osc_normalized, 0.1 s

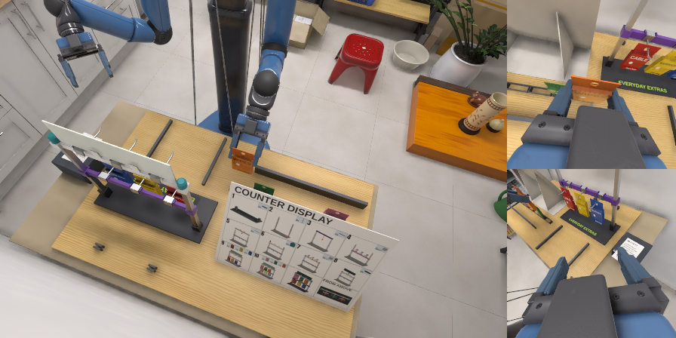R 416 -313 1111, 66 50 -56, 61 -79 0, 94. L 561 191 1043, 78 -13 -61, -16 -99 0, 64. Base. Camera 985 257 1763, -48 -4 -88, -18 98 5

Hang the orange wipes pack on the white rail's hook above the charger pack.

[0.000, 0.000, 0.000, 0.000, 0.000, 0.000, -1.00, -0.002, -0.077, 0.024, 0.000, 0.000, 0.000, -0.33, 0.000, 0.000, 0.000]
